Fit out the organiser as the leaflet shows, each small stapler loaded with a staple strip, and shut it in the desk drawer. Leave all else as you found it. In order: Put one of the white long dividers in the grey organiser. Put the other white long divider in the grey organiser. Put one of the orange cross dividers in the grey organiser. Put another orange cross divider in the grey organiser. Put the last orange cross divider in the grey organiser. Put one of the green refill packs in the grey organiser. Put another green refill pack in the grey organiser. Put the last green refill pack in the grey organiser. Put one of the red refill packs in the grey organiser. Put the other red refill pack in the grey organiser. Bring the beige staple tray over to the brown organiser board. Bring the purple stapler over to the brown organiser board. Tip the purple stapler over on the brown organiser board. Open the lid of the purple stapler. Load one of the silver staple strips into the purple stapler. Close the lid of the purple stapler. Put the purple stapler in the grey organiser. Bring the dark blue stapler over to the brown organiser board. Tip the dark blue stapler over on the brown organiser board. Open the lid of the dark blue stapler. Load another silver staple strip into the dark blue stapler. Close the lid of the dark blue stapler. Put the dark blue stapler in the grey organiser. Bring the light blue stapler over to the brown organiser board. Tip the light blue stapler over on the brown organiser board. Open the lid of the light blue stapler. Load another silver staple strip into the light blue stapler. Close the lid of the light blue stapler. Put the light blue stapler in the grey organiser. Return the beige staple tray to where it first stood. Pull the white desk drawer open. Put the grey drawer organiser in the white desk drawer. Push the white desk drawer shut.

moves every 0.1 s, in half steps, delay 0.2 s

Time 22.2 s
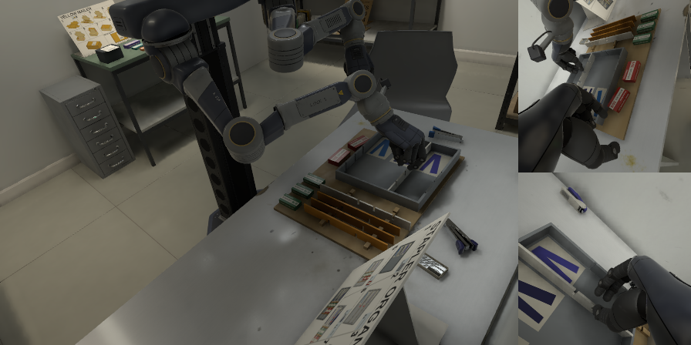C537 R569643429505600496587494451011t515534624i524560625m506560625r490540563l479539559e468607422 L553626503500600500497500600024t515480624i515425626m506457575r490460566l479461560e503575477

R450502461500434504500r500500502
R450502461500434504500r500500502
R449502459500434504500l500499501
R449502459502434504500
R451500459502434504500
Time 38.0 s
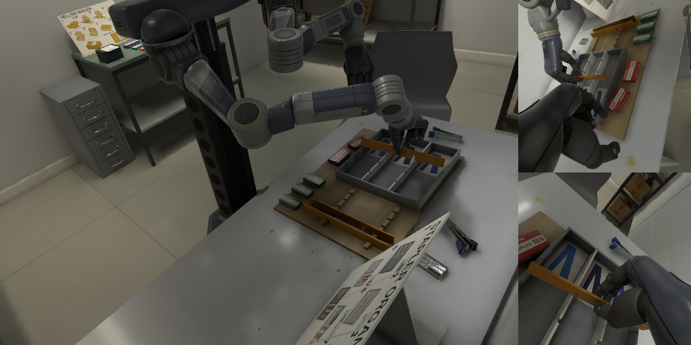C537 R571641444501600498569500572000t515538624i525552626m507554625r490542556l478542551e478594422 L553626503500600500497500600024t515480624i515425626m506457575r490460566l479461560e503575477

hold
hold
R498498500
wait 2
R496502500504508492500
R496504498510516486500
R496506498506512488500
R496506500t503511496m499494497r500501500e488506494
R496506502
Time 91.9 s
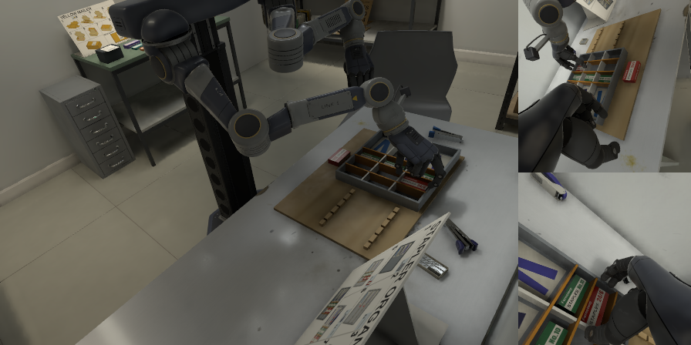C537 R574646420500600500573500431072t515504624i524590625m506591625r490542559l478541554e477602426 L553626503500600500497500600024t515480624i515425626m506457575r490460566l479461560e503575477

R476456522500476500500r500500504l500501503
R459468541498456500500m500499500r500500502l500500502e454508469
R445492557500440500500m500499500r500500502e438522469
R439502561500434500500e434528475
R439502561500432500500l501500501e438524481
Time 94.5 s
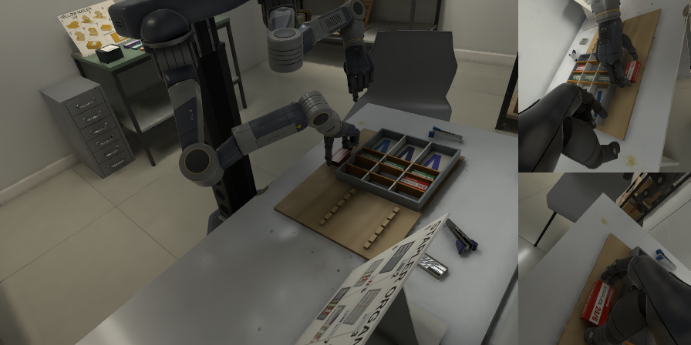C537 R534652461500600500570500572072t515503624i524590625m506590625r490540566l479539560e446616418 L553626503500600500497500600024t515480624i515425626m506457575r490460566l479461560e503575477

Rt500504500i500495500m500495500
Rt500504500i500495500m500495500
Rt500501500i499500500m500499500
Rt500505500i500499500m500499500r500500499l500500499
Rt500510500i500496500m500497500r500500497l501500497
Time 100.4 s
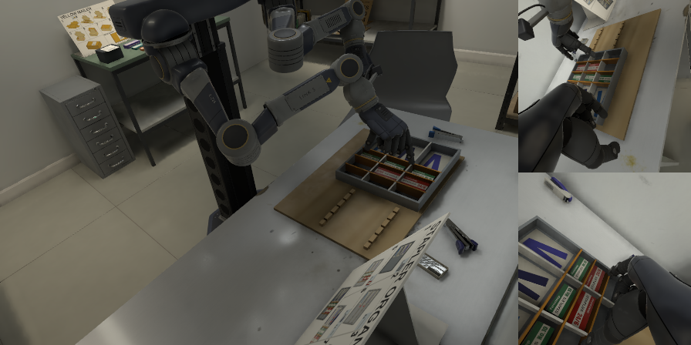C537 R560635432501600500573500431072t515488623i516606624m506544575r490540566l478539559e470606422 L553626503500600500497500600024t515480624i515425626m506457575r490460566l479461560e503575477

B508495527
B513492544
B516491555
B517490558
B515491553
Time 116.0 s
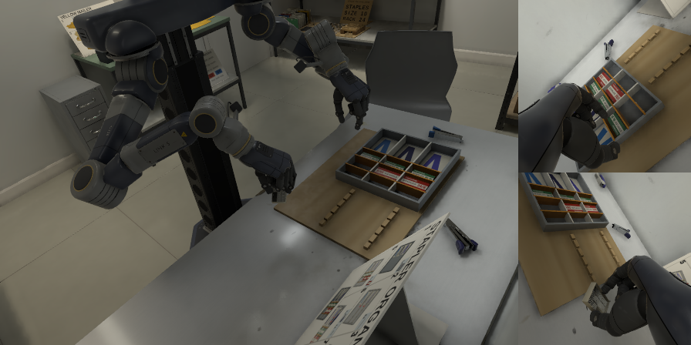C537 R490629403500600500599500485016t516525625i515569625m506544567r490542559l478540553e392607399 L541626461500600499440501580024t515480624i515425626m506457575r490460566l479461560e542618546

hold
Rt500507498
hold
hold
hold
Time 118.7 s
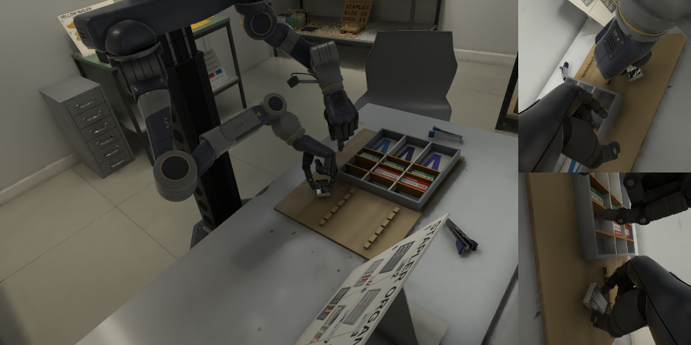C537 R517649427497587450600500494017t514525624i515569625m506544567r490542559l478540553e435608400 L532639458501600500480500598024t515480624i515425626m506457575r490460566l479461560e537622553

R496498498
hold
R498500500
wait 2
R500510504
R500520504t502507499
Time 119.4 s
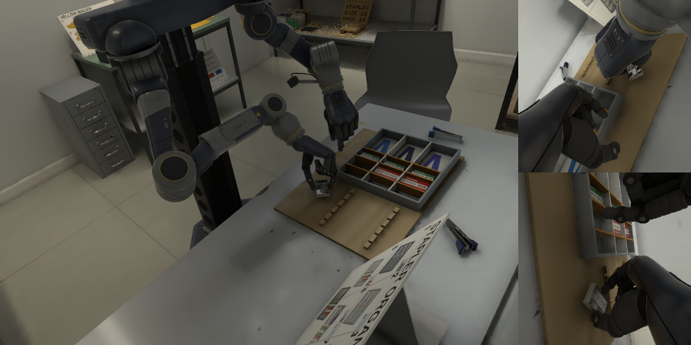C537 R517649426497587450600500494017t514525624i515569625m506544567r490542559l478540553e435608400 L532639458501600500480500598024t515480624i515425626m506457575r490460566l479461560e537622553

R500518504
R498510502t501505499i501495499
R498504500t499502500i500498500
Rt499499500i500501500
Rt499498500i500502500
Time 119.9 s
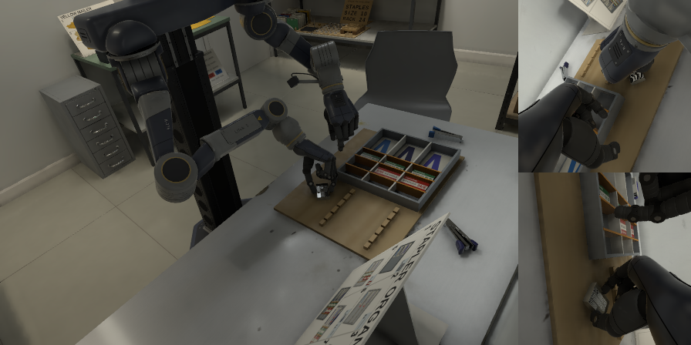C537 R517653427497587450600500494017t515525625i515569626m506544567r490542559l478540553e434609401 L532639458501600500480500598024t515480624i515425626m506457575r490460566l479461560e537622553

Rt499497500i500503500
Rt500496500i500504500
Rt500495500i500504500m500499503r500500502l500499502
Rm500499505r500501503l500499504
Rt501498500m500500505r500500503
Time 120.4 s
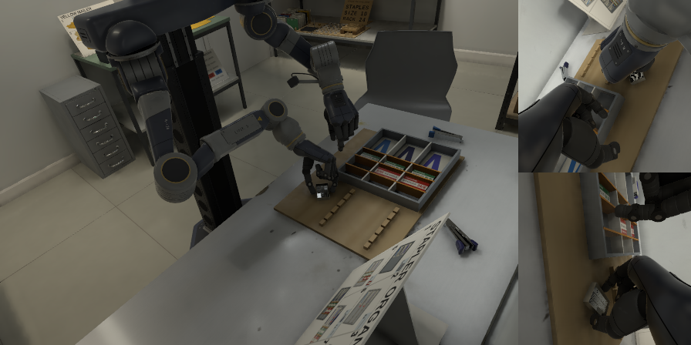C537 R517653427497587450600500494024t514520625i515574626m506544567r490541560l478540554e434609401 L532639458501600500480500598024t515480624i515425626m506457575r490460566l479461560e537622553

Rm500500504l501500504
R498496502r500500502l501500502
R498478502m500500502r500500502e510486494
R500456500l500500501
R500448500r500499501
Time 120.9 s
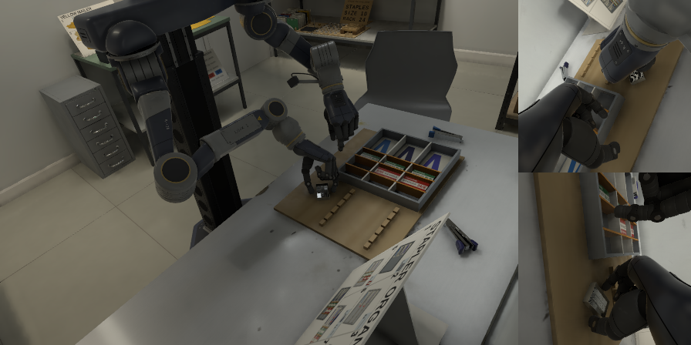C537 R517652427497587450600500494026t515518625i515575626m506543573r490542564l479539559e434609401 L532639458501600500480500598024t515480624i515425626m506457575r490460566l479461560e537622553

R498452502r500499501
R498472502
R498490502r500499501
hold
hold
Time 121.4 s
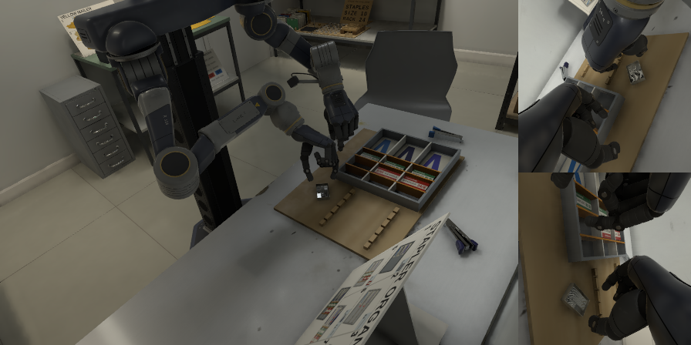C537 R517642427497587450600500494026t515518625i515575626m506544574r490540566l478539560e437605399 L532639458501600500480500598024t515480624i515425626m506457575r490460566l479461560e537622553

R460498488 L486498474506472496500t500504501i500497500
R420496475e422498477 L473494450512444490500
R404494469e404494477 L467490438514436488500
R404494471e398492483 L467490436514434488500
R406494473e394488493 L469490438514434486500
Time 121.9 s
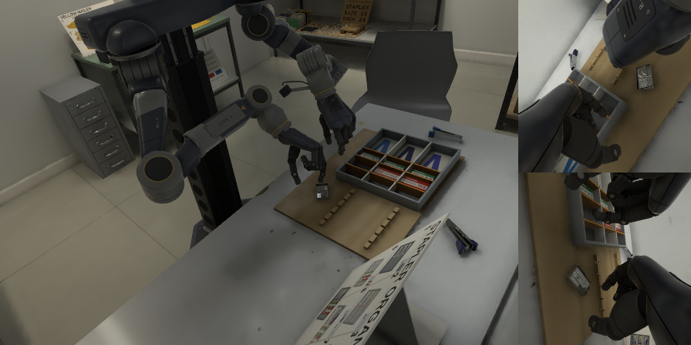C537 R503641423497587450600500494026t515518625i515575626m506544574r490540566l478539560e423605395 L528638450504600509449495586029t515484625i515423626m506457575r490460566l479461560e541620533

R410494475e392480497 L469490442514438486500e478452354
R424496479 L473492452512448490500e505408380
R438496483500500502500 L480492462510456492500e519374402
R444496485 L486492468508458492500e503376414
R434496481 L484496464510452490500e473388412
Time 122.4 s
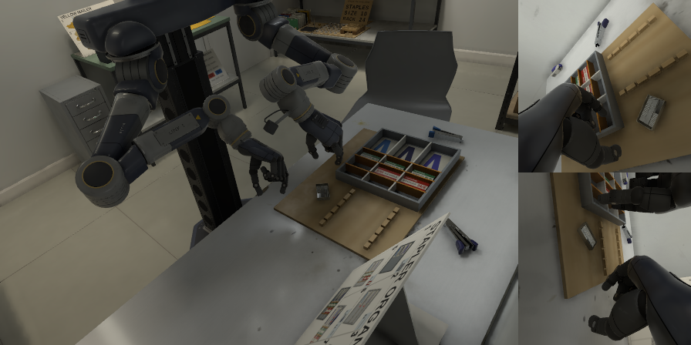C537 R481640416497587450600500494026t515518625i515575626m506544574r490540566l478539560e394599395 L521636436506597524412494546030t515484625i515422626m506457575r490460566l479461560e541600496

R420494477 L481500458512444490500e441400407
R438494485 L482516462508454492500e439430431
R474498496 L488542474504476496500e451470457
L498548488500490498500e474498482
L502536498e490510496
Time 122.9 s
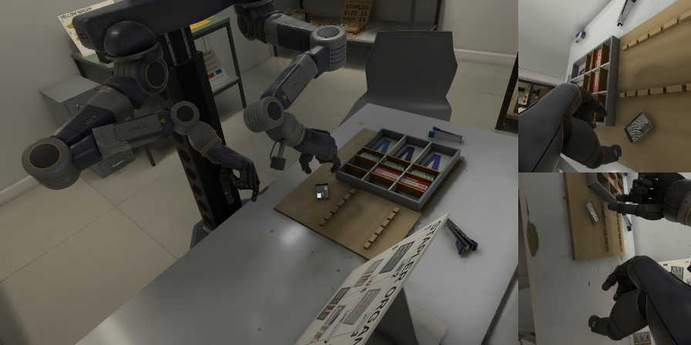C537 R465639411497587450600500494026t515518625i515575626m506544574r490540566l478539560e372590402 L516640426502594535400500508030t515484625i515422626m506457575r490460566l479461560e529578476

L500520504e496508498
L498506504
hold
hold
hold
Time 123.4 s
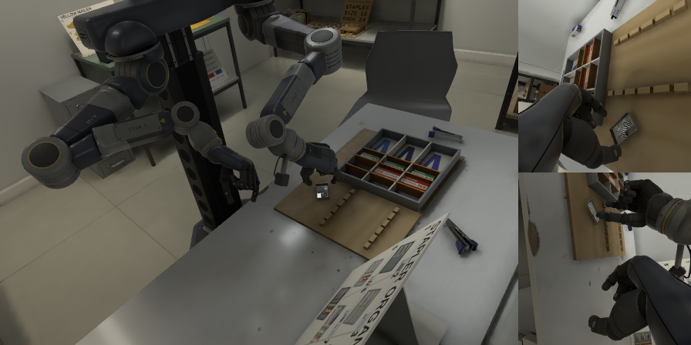C537 R466639411497587450600500494026t515518625i515575626m506544574r490540566l478539560e372590401 L516645425502594534400500506030t515484625i515422626m506457575r490460566l479461560e527579475

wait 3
R502500504
hold
L502500504
hold
R496498500 L500504504
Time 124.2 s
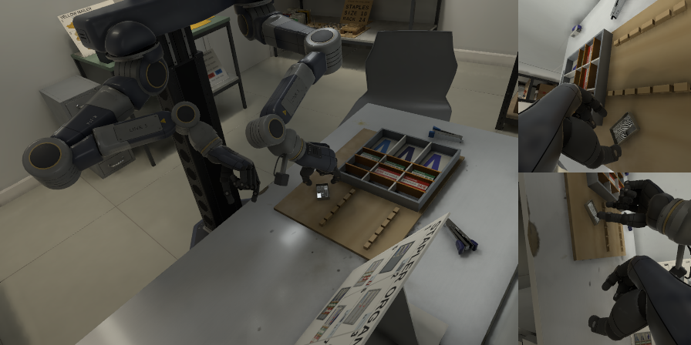C537 R466639411497587450600500494026t515518625i515575626m506544574r490540566l478539560e373590401 L517645425502594534400500506030t515484625i515422626m506457575r490460566l479461560e528579475

R484498488 L502520506
R476498478 L504532506502500500500
R472498474 L502532506
R476498476 L500524504t500493500i500505500
R488498488 L500512502
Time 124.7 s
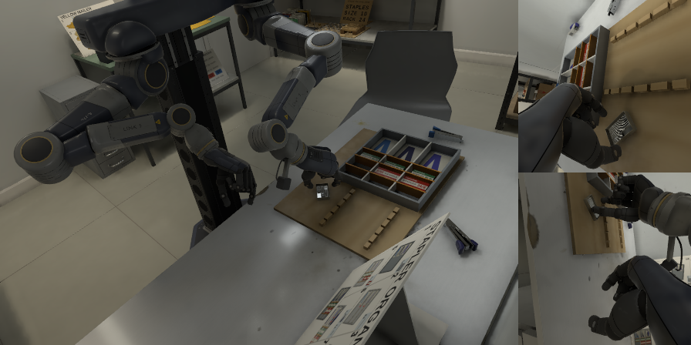C537 R462639408497587450600500494026t515518625i515575626m506544574r490540566l478539560e365584406 L517651426502594535400500506030t515484625i515422626m506457575r490460566l479461560e527583476

L500502502t500493500i500506500
R500500502 Lt500493500i499506500
Li500506499
Lt501493499i500507499
R500498504 Lt501496499i500503500
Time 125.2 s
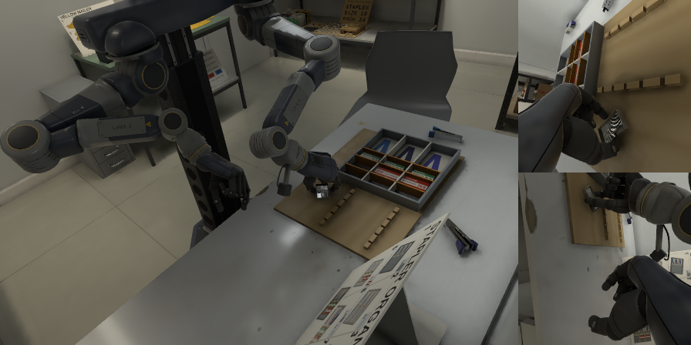C537 R460639405497587450600500494026t515518625i515575626m506544574r490540566l478539560e362581407 L517653426502594535400500507018t514476625i515429626m506457575r490460566l479461560e527584476

Lt501491498i501506499m500500498r500500498l500500498
L502494502t501493498m500500497r500500497
L502476502m500500497r500500497l500500497
L498458500498502500500i500506499m500500497r500500497
L492444490498508500500m500500497l500499498e502468496
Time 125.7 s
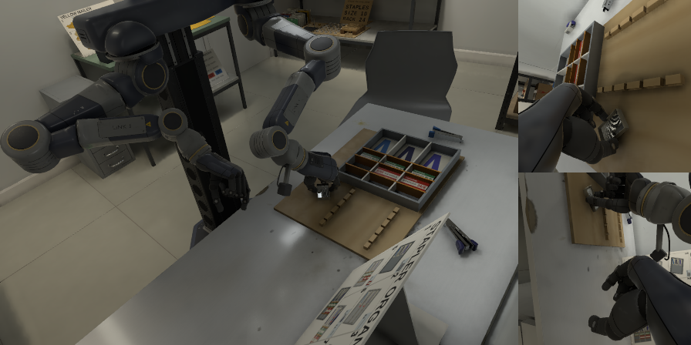C537 R460639405497587450600500494026t515518625i515575626m506544574r490540566l478539560e362582407 L517652426502594535400500506016t515474625i515431626m506457572r490460564l479461558e527583476

L488444484500522500500m500500497r500499498e500462494
L488466486502544500500e512468506
L490488490500560500500e524476516
L490496490500566502500e528480520
L490498490500568502500e530480522
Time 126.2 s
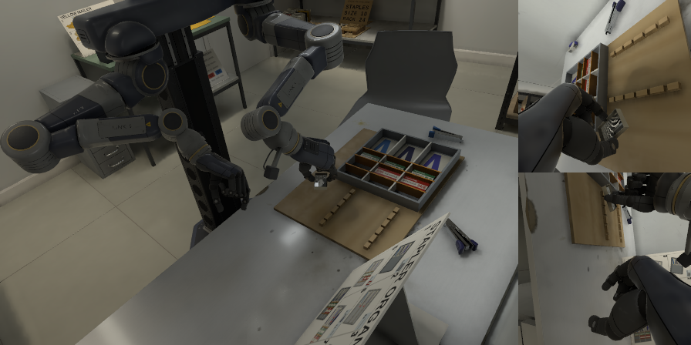C537 R460639405497587450600500494026t515518625i515575626m506544574r490540566l478539560e362581408 L515641423510594533405500531016t515474624i515430626m506457568r490459561l479460555e530574477

L490496488498568500500
L488496488498566500500
L488498486500566500500t500494499i501508498l500500499e532484532
L488500486500568502500t500493499r500499499e532486534
L490498486498568502500m500499499r500499498e534488538
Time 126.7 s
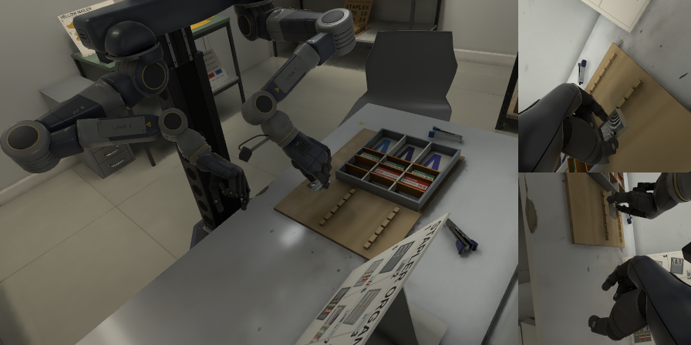C537 R460639405497587450600500494026t515518625i515575626m506544574r490540566l478539560e362581407 L513640418528594520443499582016t515474624i515430626m506457568r490459561l479460555e539569484

L490498486498566502500i501507499l501500499e532490538
L490498484498566502500m500500499e530492540
L490500484498568502500e528490540
L490500486500568502500e522488534
L492498486500564502500e516486526
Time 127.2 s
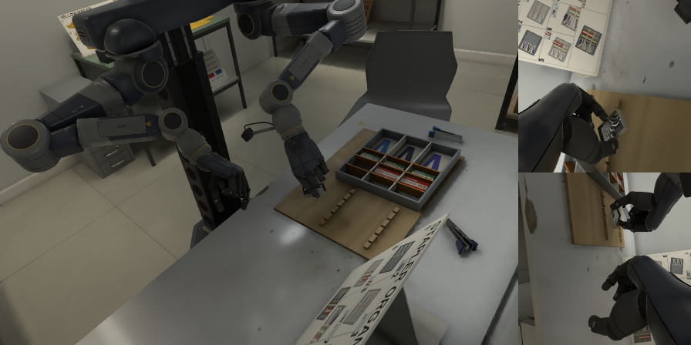C537 R460639405497587450600500494026t515518625i515575626m506544574r490540566l478539560e362582407 L510640413534594499505499600016t514474625i515431626m506456567r490458559l479460554e548566494

L494500488500558502500e510482518
L496502492498554502500e502472508
L496504492498546502500
L498508490498534500500
L498518494498522500500
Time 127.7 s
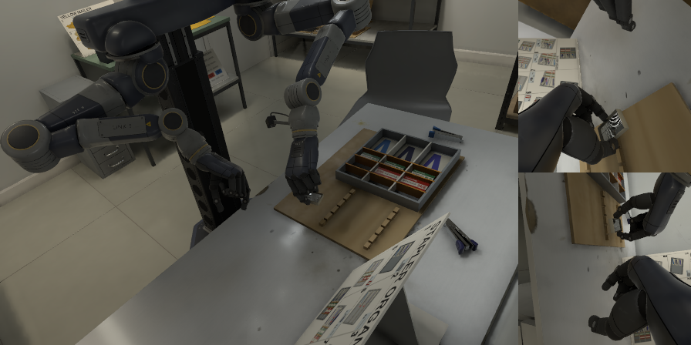C537 R460639405497587450600500494026t515518625i515575626m506544574r490540566l478539560e362581408 L508641408527594481559499581016t514474625i515431626m506456567r490458559l479460554e550561498

L498526498e500526496
L498528500t501494499i501507499e496516492
L498530502t500494499i500506499e496516492
L500522504m500500501r500500501l500500501
Li501506499
